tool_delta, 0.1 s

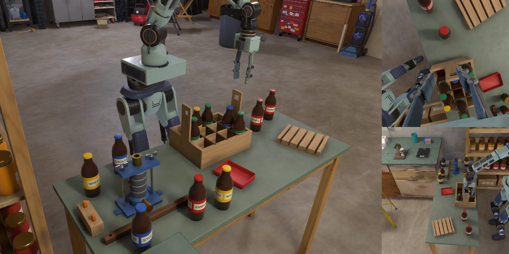R 252 484 1338, 0 100 -1, 62 -1 -79, 58. Base. Camera 779, 2 49 87, 100 -5 0

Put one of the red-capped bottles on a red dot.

R552513503500501500500 B500500500
